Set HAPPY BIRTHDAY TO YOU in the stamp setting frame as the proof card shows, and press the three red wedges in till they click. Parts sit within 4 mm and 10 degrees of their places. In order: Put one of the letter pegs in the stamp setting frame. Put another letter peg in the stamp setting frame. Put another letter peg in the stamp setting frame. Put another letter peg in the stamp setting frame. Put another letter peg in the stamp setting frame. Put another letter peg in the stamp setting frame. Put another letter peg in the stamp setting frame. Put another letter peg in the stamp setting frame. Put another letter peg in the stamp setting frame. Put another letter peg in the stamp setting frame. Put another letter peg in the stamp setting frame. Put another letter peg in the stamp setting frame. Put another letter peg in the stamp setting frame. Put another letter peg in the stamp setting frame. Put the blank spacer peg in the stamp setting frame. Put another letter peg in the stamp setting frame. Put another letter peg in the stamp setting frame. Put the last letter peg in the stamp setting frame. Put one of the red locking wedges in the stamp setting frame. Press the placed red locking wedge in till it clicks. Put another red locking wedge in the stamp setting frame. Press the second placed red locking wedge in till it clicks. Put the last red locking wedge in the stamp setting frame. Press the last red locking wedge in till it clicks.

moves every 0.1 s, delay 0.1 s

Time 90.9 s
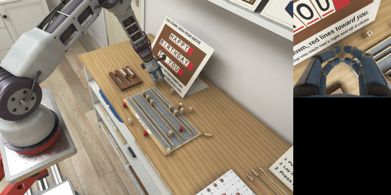C546 R516693479544590501502500400003t518491647i518510647m482513648r482486647e458559433

R493471501500505500500t500504500i500495500r500501499
R480473502500513500500t500502499i500497499m500494499r500505499
R467478503500522500500t500505497i500491495m500488496r500511496
R453486506500532500500t500510494i500485491m500481492r500518492
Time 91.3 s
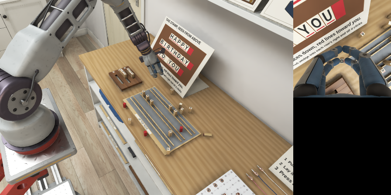C546 R510682479543590495489500401000t518494647i518507647m482513647r482487647e451551434

R444492506500538500500t500512493i500482490m500479490r500521490
R439499507499541500500
R439503506499541500500r500520491
R446507506499536500500
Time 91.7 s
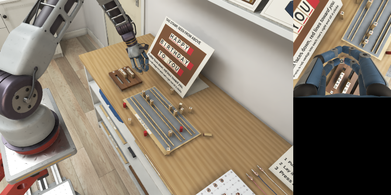C546 R487679481535590474440501420000t518495645i518506645m482511646r482488646e439553441

R456507505500529500500
R472509503500519500500
R486511502500510501500
R496514500
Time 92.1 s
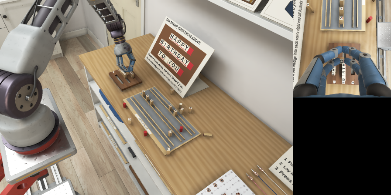C546 R471682483524590463416501446000t518495645i518506645m482511646r482488646e434558445

R499517500
R500514500500500500500
R500509500
hold
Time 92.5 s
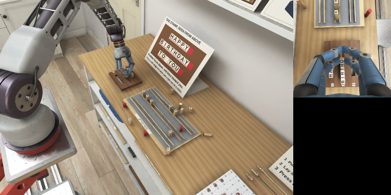C546 R470688483523590463415500448000t518495645i518506645m482511646r482488646e435562447

hold
hold
R500501501
R499503501500501500500
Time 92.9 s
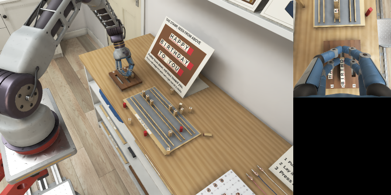C546 R470689483523590463415500448000t518495645i518506645m482511646r482488646e435563447

R498506501
R499508500
R499508501501500498500
R498507501502500497500
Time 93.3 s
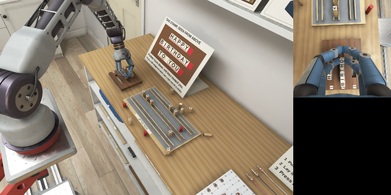C546 R470692484523590463414501449000t518495645i518506645m482511646r482488646e435565448

R497506501502500497500
R499504500
hold
R500501500
